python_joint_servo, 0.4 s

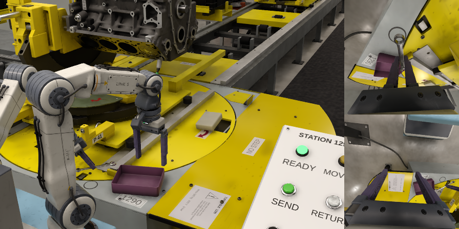R joints 20 -8 115 0 73 -20, 541 -279 375, 0 0 -100, 0 100 0, 80. L joints 8 43 113 81 22 -125, 769 166 90, 37 -32 -87, 65 76 0, 12. Torso joints 439. Camera -378 -872 1032, 79 44 -42, 49 -87 -1
right.servo_j([0.343, -0.142, 2.010, -0.001, 1.273, -0.343])
right.gripper.move(0.080)
left.servo_j([0.147, 0.756, 1.966, 1.407, 0.387, -2.176])
left.gripper.move(0.012)
torso.move(0.439)

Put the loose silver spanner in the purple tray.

right.servo_j([0.344, -0.142, 2.010, 0.000, 1.273, -0.344])
left.servo_j([-0.093, 0.812, 1.782, 1.210, 0.325, -1.763])
left.gripper.move(0.000)
